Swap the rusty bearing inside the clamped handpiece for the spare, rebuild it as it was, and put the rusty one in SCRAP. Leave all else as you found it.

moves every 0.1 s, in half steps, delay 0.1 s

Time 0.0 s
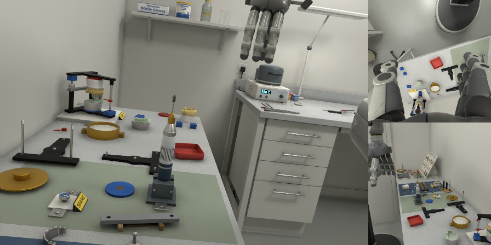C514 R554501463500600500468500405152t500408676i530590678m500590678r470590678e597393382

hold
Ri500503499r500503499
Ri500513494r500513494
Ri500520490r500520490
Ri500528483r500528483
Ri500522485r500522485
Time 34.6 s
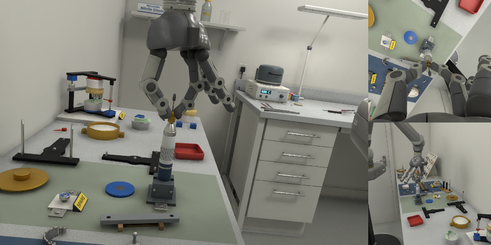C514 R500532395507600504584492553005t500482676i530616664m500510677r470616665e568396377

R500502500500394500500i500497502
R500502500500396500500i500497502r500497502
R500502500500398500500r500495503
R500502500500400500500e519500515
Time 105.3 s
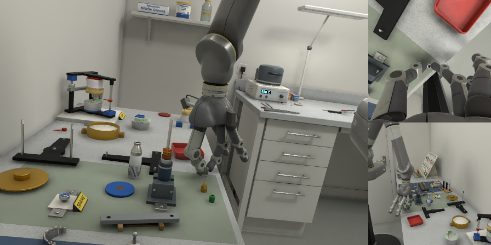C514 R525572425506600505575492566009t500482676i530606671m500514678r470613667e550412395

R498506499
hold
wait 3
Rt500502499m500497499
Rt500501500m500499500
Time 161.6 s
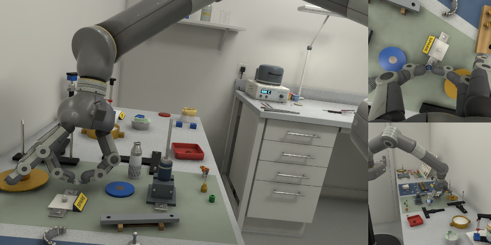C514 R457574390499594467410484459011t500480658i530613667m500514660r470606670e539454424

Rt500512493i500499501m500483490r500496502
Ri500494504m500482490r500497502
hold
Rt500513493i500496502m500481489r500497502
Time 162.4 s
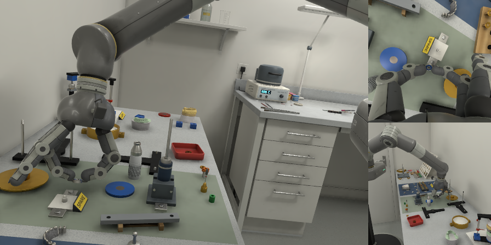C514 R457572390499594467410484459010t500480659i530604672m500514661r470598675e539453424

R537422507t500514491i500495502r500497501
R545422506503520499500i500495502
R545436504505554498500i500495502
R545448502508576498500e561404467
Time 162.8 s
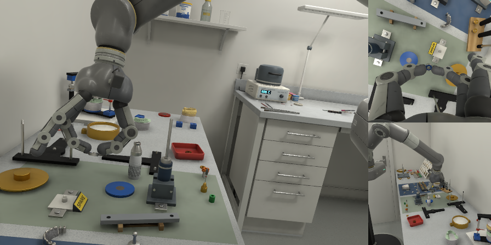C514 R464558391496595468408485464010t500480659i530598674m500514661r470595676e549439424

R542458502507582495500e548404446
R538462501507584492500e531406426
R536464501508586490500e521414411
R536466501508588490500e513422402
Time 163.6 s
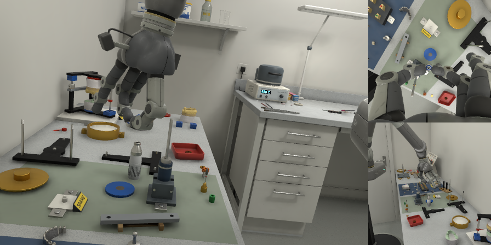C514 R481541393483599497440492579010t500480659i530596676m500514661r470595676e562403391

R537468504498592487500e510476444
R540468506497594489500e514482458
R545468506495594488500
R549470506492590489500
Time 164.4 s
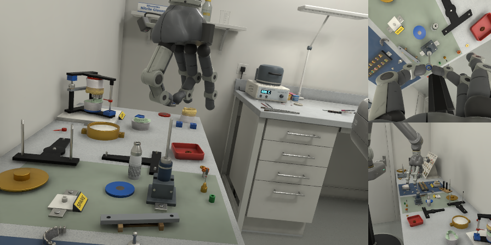C514 R500529396500600501561499579010t500480659i530596676m500514661r470595676e570394372

hold
hold
hold
hold
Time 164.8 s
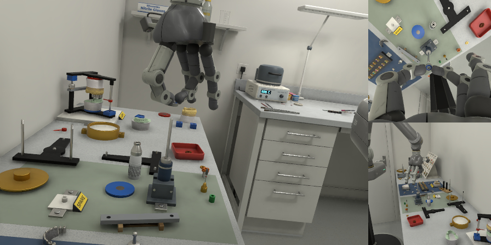C514 R500529396501600501563498578010t500480659i530596676m500514661r470595676e570394372

hold
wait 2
R500512500
R501522498
R501526498
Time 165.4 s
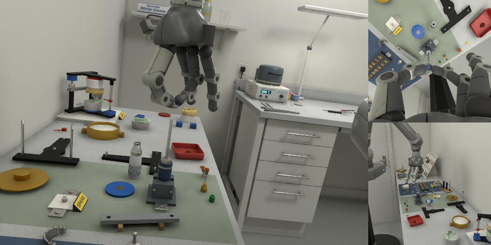C514 R501531395501600501562498578010t500480659i530596676m500514661r470595676e570394372

R501524498
R500522500
R500522500
R500532500
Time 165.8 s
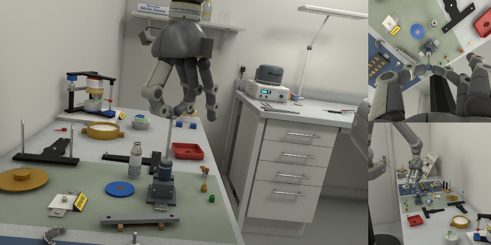C514 R501536395501600501563498578010t500481659i530596676m500514661r470595676e567396374

R500544500
R500558500
R500566500
R502568501
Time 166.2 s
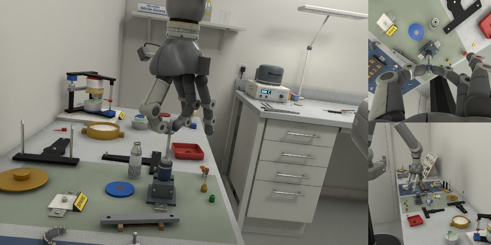C514 R501545395501600501563498578010t500481658i530596676m500514660r470595676e561399378

R502566501e460528531
R500556500e465526526
R500544500e471522516
R500528500e482514508
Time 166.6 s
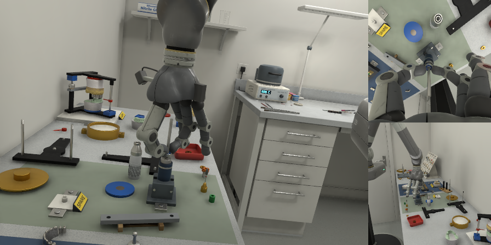C514 R501555395501600501562498578010t500481658i530596676m500514660r470595676e554404383

Re491508504
hold
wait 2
R502508501t500507497m500488495
R502502501t500500501m500499500
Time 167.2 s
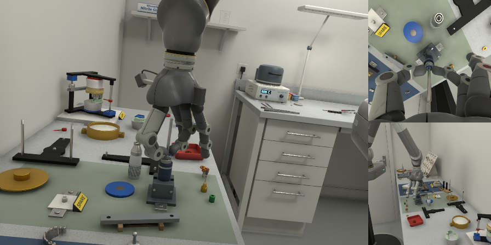C514 R500557395500600502562499578011t500481657i530596676m500515659r470595676e553405383

R502500501t500498500m500501500
Rt500497500m500503500
Rt500496499m500505500
R500498500t500493500i500508496m500508500r500509496
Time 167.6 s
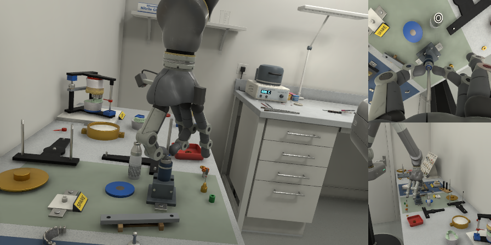C514 R501556395501600501562498578013t500479657i530596676m500515659r470595676e553405383

Rt500496500i500516491r500519490
R500496500i500517490r500520489
R500480500i500516490r500517488
R500458500t500499501i500512491m500501501r500512491
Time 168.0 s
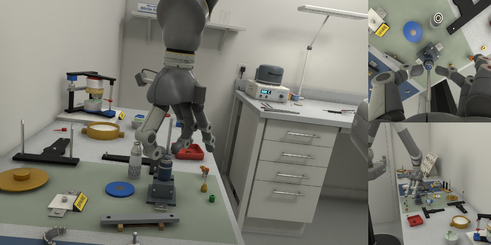C514 R501556395501600501562498578025t500474657i530611667m500523660r470614666e553404383

R501440498i500510492r500509493
R500432500i500507494
R500430500i500505496r500502498
R501430503
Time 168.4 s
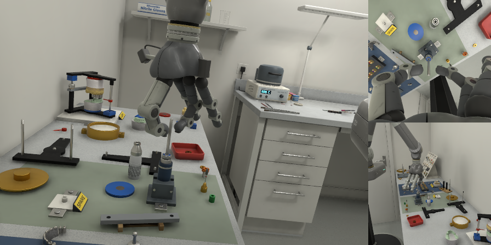C514 R501542395501600502563498578027t500473658i530623658m500524660r470623658e561399378

R508440514r500501499
R516458529
R529492555
R538524576
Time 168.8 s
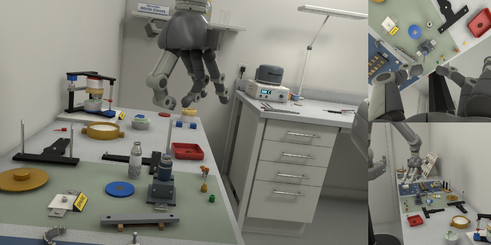C514 R503531400500600502562498578027t500473658i530625657m500524660r470624657e570395373

R544548581497500501500
R545560580e488520560
R543564576e485524565
R540568572e483530564
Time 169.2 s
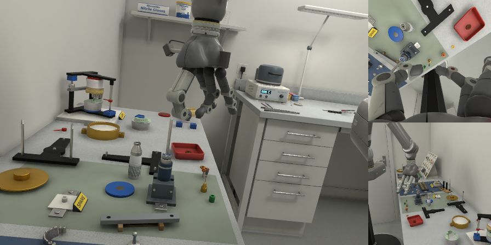C514 R513542417500600500562500578027t500473658i530625657m500524660r470624657e569397383

R540574569e482536566
R539576567
R534580562
R529580555
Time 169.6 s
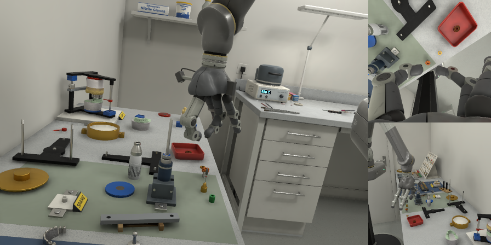C514 R521558432500600500562500578027t500473658i530625657m500524660r470624657e565405398

R520568538
R512552520
R505526507
R502508501
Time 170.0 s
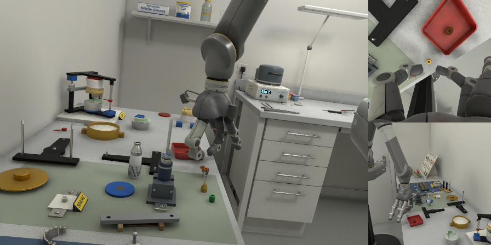C514 R525572440500600500562500578027t500473658i530625657m500524660r470624657e561415409

hold
hold
hold
hold
hold
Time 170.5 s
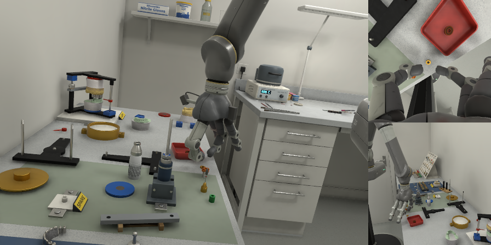C514 R525572440500600501562499578027t500473658i530625657m500524660r470624657e560415410

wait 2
R500518500
R500534500
R498534499
R500524500
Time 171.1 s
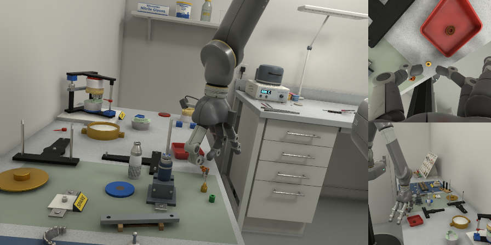C514 R525576440500600500562500578027t500473658i530625657m500524660r470624657e558418411

R501512498
hold
hold
hold
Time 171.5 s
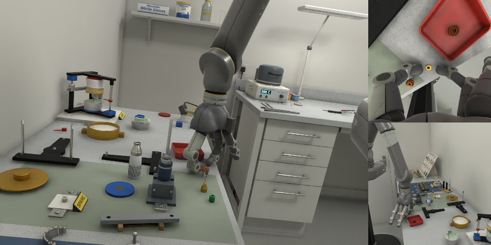C514 R525579440500600500562499578027t500473658i530625657m500524660r470624657e557420413

hold
Rt500505500m500495500
hold
Rt500505500m500494500
Rt500504500m500494500
Rt500503500m500495500
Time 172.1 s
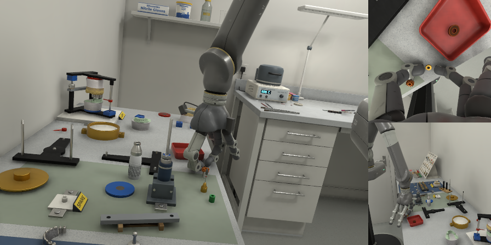C514 R525579440500600501562499578018t500477658i530625657m500519660r470624657e557420412

Rt500503500m500494500
Rt500504500m500494500
Rt500504500m500494500
Rt500505499m500494499
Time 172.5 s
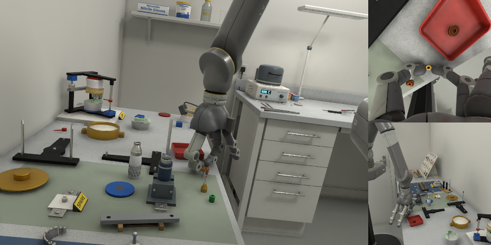C514 R525579440500600501562499578009t500481658i530625657m500513661r470624657e557420412

Rt500501498i500498502m500497498r500499501
Ri500495504r500496504
Ri500494505r500494505
Rt500501499i500494505r500496504
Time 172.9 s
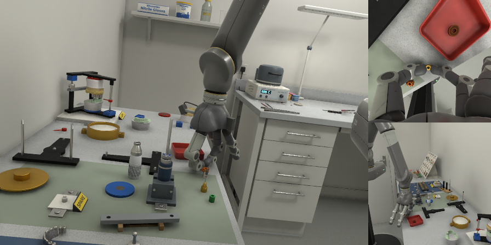C514 R525579440500600501562499578007t500481658i530623658m500511661r470623658e557420412

hold
Ri500497503m500498499r500497502
Rt500503499i500498502m500496498r500498501
Rt500505498i500494504m500493496r500496503
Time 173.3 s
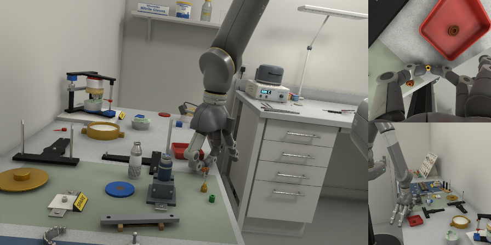C514 R525579440500600501562499578007t500481658i530617663m500511660r470619662e557420412

R500498500t500506497i500494504m500491495r500492506
R500492500i500492505
R500488500t500507496i500492505m500490494r500492505
R500486500i500492505r500492505
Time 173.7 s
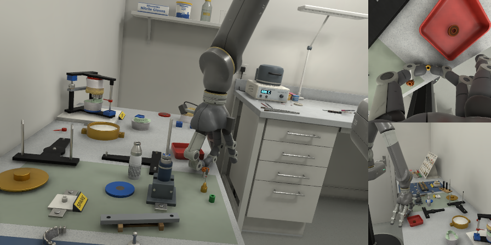C514 R525578440500600501562499578007t500481658i530611668m500511660r470611668e557420412

R499470497i500492505r500493504
R496444491i500492504r500492504
R489424478e535452460
R480414462i500496502m500490495r500495503e536448447
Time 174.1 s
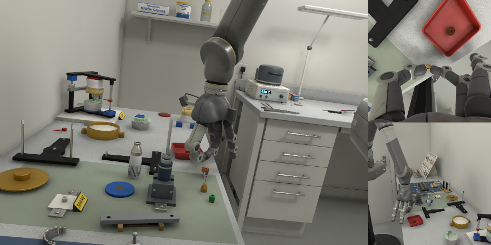C514 R525571439500600501562499578007t500481658i530601674m500511660r470602673e560415408

R472414451i500496502r500495502e526448436
R466420441e520454434
R463426434e518460434
R461432429
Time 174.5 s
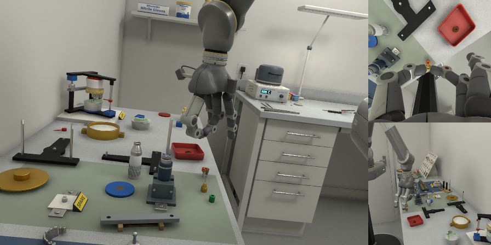C514 R519552429500600501562499578007t500481658i530596676m500511660r470596676e567403395

R456436426497500501500
R455440423
R456446421
R455452420
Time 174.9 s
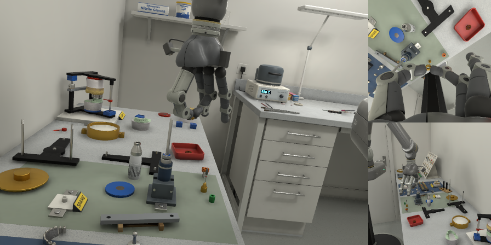C514 R510538412500600501563500578007t500481658i530595676m500511660r470595676e570396381

R460464428
R468482446
R481496469
R492500486
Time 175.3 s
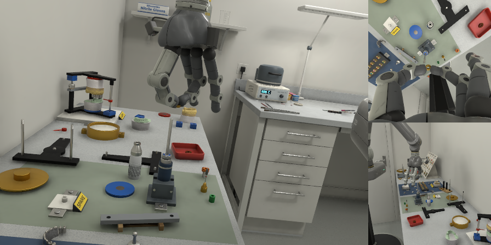C514 R502530397500600501563500578007t500481658i530595676m500511660r470595676e571394373

hold
hold
hold
hold
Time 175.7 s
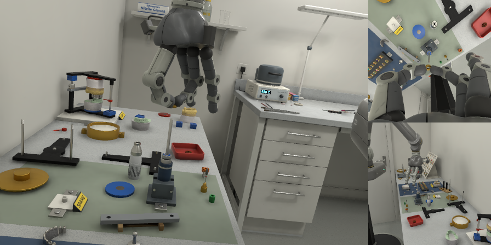C514 R501530395500600500563500578007t500481658i530595676m500511660r470595676e570394373

hold
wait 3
R501510503
R501520503
R502524501
